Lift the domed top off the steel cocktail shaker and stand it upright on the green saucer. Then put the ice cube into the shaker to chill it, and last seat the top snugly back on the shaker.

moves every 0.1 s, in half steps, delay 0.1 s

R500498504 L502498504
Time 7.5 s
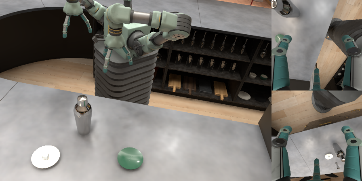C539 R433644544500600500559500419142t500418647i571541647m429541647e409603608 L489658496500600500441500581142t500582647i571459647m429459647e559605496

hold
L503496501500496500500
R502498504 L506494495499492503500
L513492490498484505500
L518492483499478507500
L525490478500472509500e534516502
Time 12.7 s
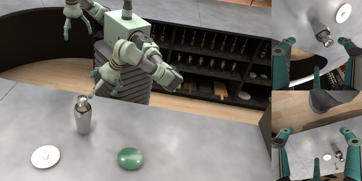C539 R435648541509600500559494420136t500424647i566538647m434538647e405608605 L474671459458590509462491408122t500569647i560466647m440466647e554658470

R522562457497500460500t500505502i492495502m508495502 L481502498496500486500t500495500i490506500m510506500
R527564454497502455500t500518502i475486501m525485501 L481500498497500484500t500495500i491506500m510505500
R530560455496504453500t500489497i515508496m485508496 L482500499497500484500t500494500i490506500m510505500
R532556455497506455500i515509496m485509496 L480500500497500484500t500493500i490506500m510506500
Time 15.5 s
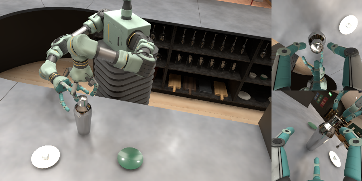C539 R443705475571514431432492427134t500425647i565538647m435538647e400693587 L457676453500600500460500408067t500542647i536479646m464479646e522640470

R498542457514530483500e520492476
R511534457509524487500e530500469
R521526460507518492500e535502466
R523516468505514496500e532500470
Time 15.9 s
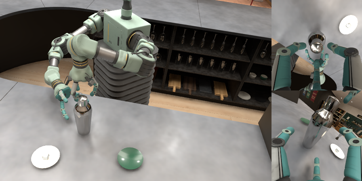C539 R443712467561514422421504439134t500425647i565538647m435538647e403692583 L457676453500600500460500408067t500542647i536479646m464479646e522640470

R520510477e528500474
R513504490500506500500e518500483
hold
hold
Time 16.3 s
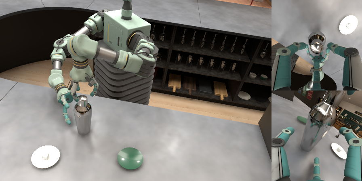C539 R446714463558514420419505442134t500425647i565538647m435538647e406692580 L457676453500600500460500408067t500542647i536479646m464479646e522640470

hold
hold
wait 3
R503494507
R503492507
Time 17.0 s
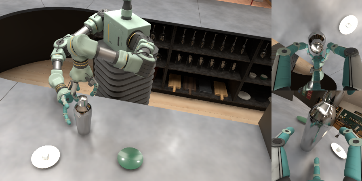C539 R446714463558514420418505442134t500425647i565538647m435538647e406692581 L457676453500600500460500408067t500542647i536479646m464479646e522640470

hold
hold
hold
R503498503 L502502504
R505500497500504500500 L502508504
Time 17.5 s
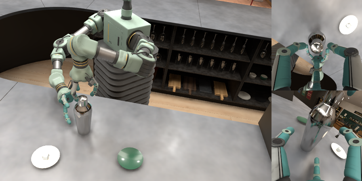C539 R446714463558514420418505442134t500425647i565538647m435538647e406692581 L457676453500600500460500408067t500542647i536479646m464479646e522640470

R510504489500506500500 L502514504
R514506483500510500500e524502480 L501520502
R518508476500510500500e531500472 L501524502
R519508474500510500500e535498471 L501526502t500496500i497502500m503502500
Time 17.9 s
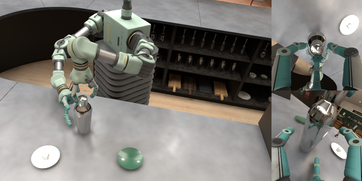C539 R448715460554514417416505446134t500425647i565538647m435538647e409692578 L457679453500600500460500409067t500542647i536479646m464479646e522643469

R520504471e542498467 L502524504t500488500i490506500m510506500
R521502473t500505500i496498500m504498500e545496464 L500520504t500488500i490506500m510506500
R520500476t500512500i490494500m510494500e546496466 L500514504t500490500i490505500m510506500
R515500480i490494500m510494500e544498471 L500508504t500491498i489506497m511506497
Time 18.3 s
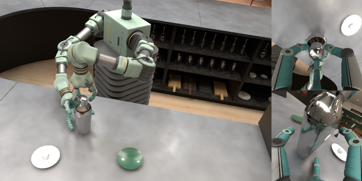C539 R451716455552514416415505448129t500428647i563537647m437536647e413692575 L457683453500600500460500408047t500531647i528484646m472484646e523645469

R511500486t500508500i490494500m510494500e537498476 Lt500497500i498501500m501500500
R507498492t500505500i490494500m510494500 Lt500491497i490506496m511506496
R505498497t500504500i490494500m510494500 Lt500479491i475514487m526515487
Rt500492500i490494500m510494500 Lt500469483i464521475m537522474
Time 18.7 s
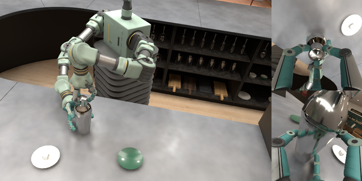C539 R453717452552514416415505448099t500439647i548528647m452528647e419691570 L457684453500600500460500408040t500527646i524486646m475486646e523646468

Ri490494500m510494500 Lt500471485i466520478m535520477
Ri490494500m510494500 Lt500470484i465520476m536521475
Rt500504500i499499500m501499500 Lt500469483i463521474m537522473
Rt500524499i483490496m516490496 Lm538522473
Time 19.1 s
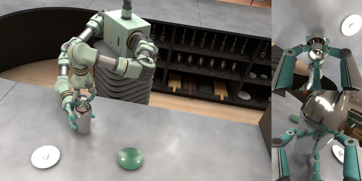C539 R453717451552514416414505449090t500431647i539523647m461522647e419691570 L457684453500600500460500408038t500526646i523486645m476486646e523646468

Rt500540496i467480488m532481488
Rt500545491i458474478m542476478
Rt500543491i467473481m532474481
Rt500541491i479472484m518473487
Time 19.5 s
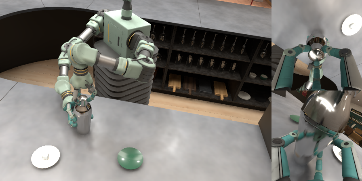C539 R453717451552514416414505448059t500441646i515523641m487522640e419691570 L457684453500600500460500409038t500526645i523486645m476486646e523646468

Rt500541492i491471490m506473493
Ri495472492m504472493
Ri496471492
Ri497470492m504471492
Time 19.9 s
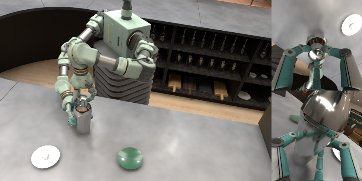C539 R453717451552514416414505449058t500439646i514522641m486521641e419691570 L457684453500600500460500408038t500526645i523486645m476486646e523646468

Rt500541492m503471492
Ri498470492m501470492
Ri500470492m500470493 Li463523473
Ri501470493m499470493 L502496504
Ri503469493m498470493 L502494504
L502490504
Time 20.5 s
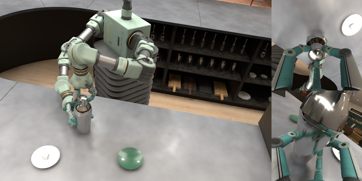C539 R453717451551514415414505449058t500438645i514520642m486519641e419691570 L457684453500600500460500408038t500526646i523486645m476486646e523646468

Ri504469493m497470494 L500486504
L500480504
L500474504498502501500
L500468504
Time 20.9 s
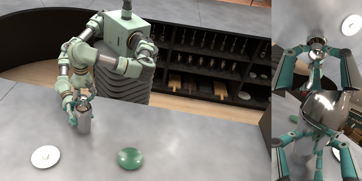C539 R453716451552514416414506449058t500438645i515520642m486519642e419691570 L457683453500600500460501408038t500526646i523486645m476486646e523645469

L500464504
L500462504
L502466504
R501494506 L502472504
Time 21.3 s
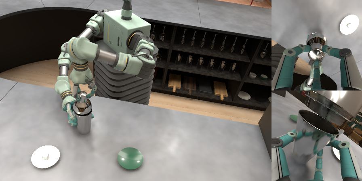C539 R453717451552514416414505449058t500437645i514520642m486519642e419691570 L457678453500600500459500409038t500526646i523486645m476486646e522642469

L500476504
L501482506
hold
hold
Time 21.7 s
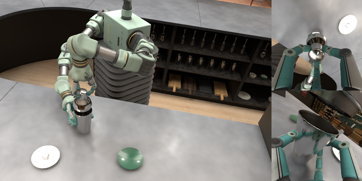C539 R453717451552514416414505448058t500437645i514520642m486519642e419691570 L457674453500600500459500409038t500526646i523486645m476486646e522639470

hold
R501496506 L512496497
R501498506t500533497i499480496m497477496 L525496488
Rt500511500i501492499m500493499 L547496474
R502498508t500499500i501501500m500501500 L566498461
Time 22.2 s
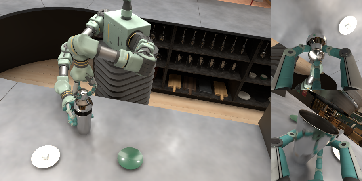C539 R452717451552514416414505449058t500437645i514520642m486519642e419691570 L460674452500600500459500409038t500526646i523486645m476486646e525639470

Rt500499500i503501500m498501500 L586508447
Rt500498500i503502500m496501500 L596518441499500498500
Rt500497500i504501500m495501500 L600536439
Rt500492500i524510503m476510503 L599548442
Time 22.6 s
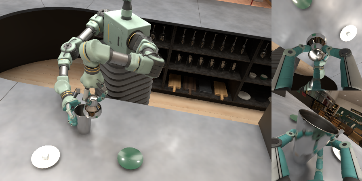C539 R453717452552514416414505449064t500433645i516522642m484521642e419692571 L474677442500600500459500409038t500526646i523486645m476486646e537642470

Rt500486501i539513504m458515503 L595562443
Rt500487501i541514503m458515503 L591570445
R501494506t500492501i530509501m470510501 L590574446
L590574446
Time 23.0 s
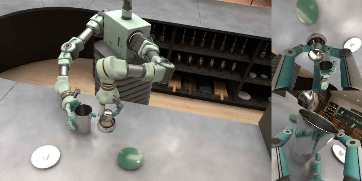C539 R453718452552514416414505448125t500419646i555535647m444535647e419692571 L491689431501600500459500409038t500526646i523486645m476486646e548650470

R503492505 L591574445502500499500
R503492505t500502501 L590572446
R503492505t500504501 L583566451
Rt500506500 L571556459
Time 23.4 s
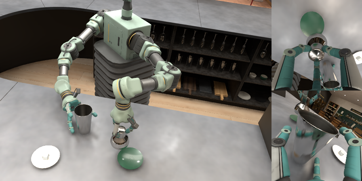C539 R453717452552514416414505449139t500418646i565538647m435538647e419691571 L505701422501600501459501409038t500526646i523486645m476486646e554655471

R501494506t500505500 L555542471497500499500
L537526481
L521512493
hold
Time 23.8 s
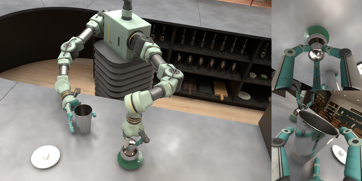C539 R453717452552514416414505449135t500424647i565538647m435538647e418691571 L516710415501600501459501409038t500526646i523486645m476486646e558659471

hold
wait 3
L500496504
L500498504
L500502504
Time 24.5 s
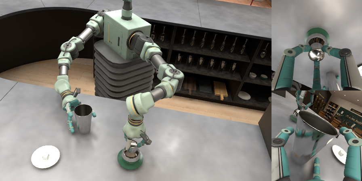C539 R453717452552514416414505448135t500424647i565538647m435538647e418691571 L517711414501600500459501409038t500526646i523486645m476486646e558659472

L499506503
L499510503
L500512504
L500512504
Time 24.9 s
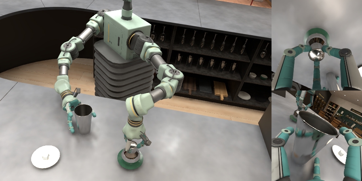C539 R453717452552514416414505448135t500424647i565538647m435538647e418691571 L516713414501600500459501409038t500526646i523486645m476486646e558660471

L500510504
hold
L500502504t500476488i471518482m531517481
Lt500491497i489507496m512506496
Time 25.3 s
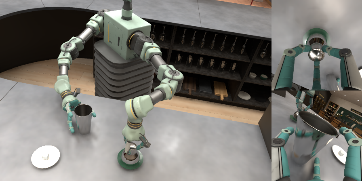C539 R453717452552514416414505448135t500424647i565538647m435538647e418691571 L516715414501600500459501409038t500526646i523486645m476486646e558660471

Lt500501500i501500500m499500500
Lt500502500i501499500m498499500
Lt500503500i502499500m497499500
Lt500504500i502498500m497499500
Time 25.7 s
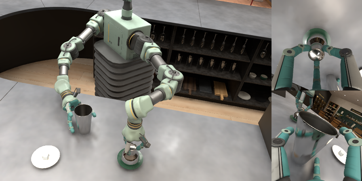C539 R453717452552514416414505448135t500424647i565538647m435538647e418691571 L516715414501600500459501409043t500529646i526485646m474485646e558660471

Lt500506500i505497500m496498500
hold
hold
hold
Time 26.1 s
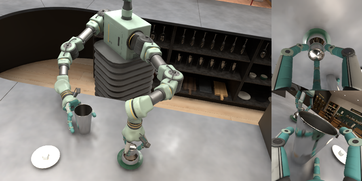C539 R453717452552514416414505449135t500424647i565538647m435538647e418691571 L516715414501600500459501409053t500535646i530482646m470483646e558660471

hold
hold
R498494510 L502490504t500507500i506497500m494496500
R494492516 L500480504
R488490527e475492513 L495464504
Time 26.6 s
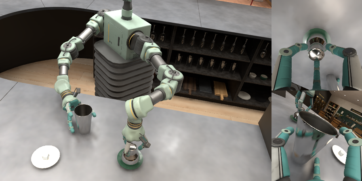C539 R452716452552514416414505449135t500424647i565538647m435538647e417691572 L516714414501600500459501409063t500540646i534480646m466480646e558660471

R484488536e464488523 L489448505498498501500
R477486546e453482528 L474430505495498503500
R473484552e450484534 L458422504493498503500t500500501
R469480558e445480538 L434428504489500505500
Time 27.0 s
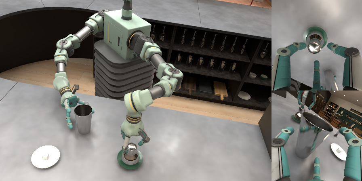C539 R449715459551514415414505449135t500424647i565538647m435538647e408689577 L512704414500600498460498408068t500542646i536479646m464479646e555656471

R467478562e444478546 L415444502485500505500t500497500i497502500m503502500
R461474568503500501500e439468550 L397472501481498507500t500489500i490506500m509506500
R459466574e437458555 L385498500478498510500t500491498i489506498m511506498
R459464574503500503500 L379520500478498510500t500498500i499501500m501501500
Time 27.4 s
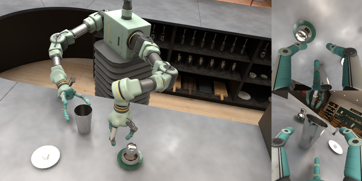C539 R443711468551515415414505449135t500424647i565538647m435538647e400685584 L498698413497599489461489409056t500536647i531482646m468482646e550653470

R464466569503500503500 L377532501476498511500t500499500i499501500m501501500
R472470555503500503500 L375536500476498511500t500486497i485509495m515509495
R481478540 L375538500476498511500t500498501i499501501m502501501
R490486522 L375538500476498511500t500492498i491505497m510505497
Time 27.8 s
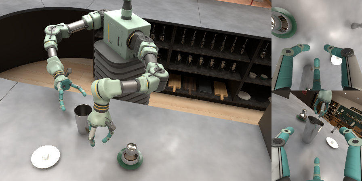C539 R436706480551518416414505449135t500424647i565538647m435538647e389677596 L473704412491596474463472411033t500526645i521488644m479488644e536658467

R497494512 L375540500476498511500t500505502i506496503m494496503
L375538500476498511500
L375538500476498511500
L375538500476498511500
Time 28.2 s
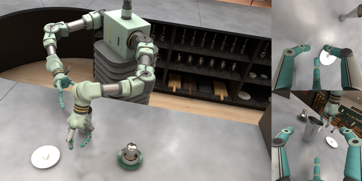C539 R435705481551518416414505449135t500424647i565538647m435538647e388676597 L450712411486591461466458416044t500530647i526485646m474485646e522663467

L377538501476498511500
L388534501478498510500
L402528501480498509500
L427520503484500508500
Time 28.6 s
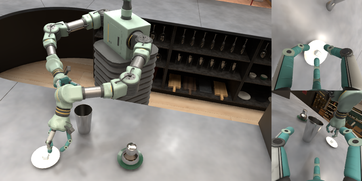C539 R435705481551518416414505449135t500424647i565538647m435538647e388676597 L431718410482585450470447421046t500531647i527484647m473484647e509667468

L451514503489500505500
L475506503
hold
L500496504
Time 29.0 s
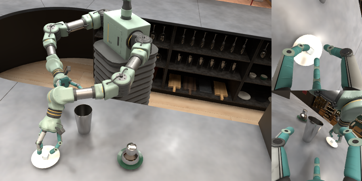C539 R435705481551518416414505449135t500424647i565538647m435538647e388676597 L422721409480581445472442424046t500531647i527484647m473484647e500671471

hold
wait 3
R499498503
R499498503
hold
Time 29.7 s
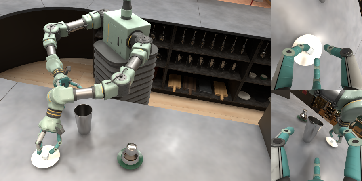C539 R435705481551518416414505449135t500424647i565538647m435538647e388676597 L422721409480581445472442424046t500531647i527484647m473484647e500671471

hold
L502500504
L501506502
L501514502498498501500
L499520503
